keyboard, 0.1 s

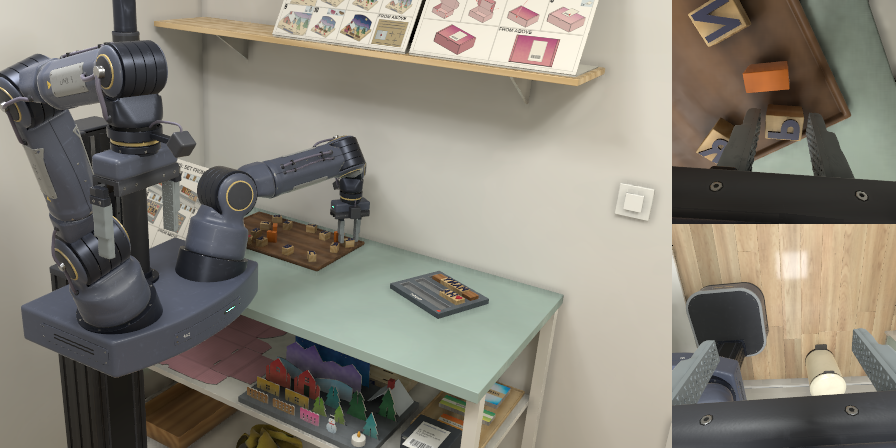R -248 391 943, 0 100 0, -51 0 -86, 110. L 78 861 2120, 0 100 -1, 93 0 38, 37. Base. Camera 892, 2 36 93, 100 -5 0

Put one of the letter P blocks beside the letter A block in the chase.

L> x12
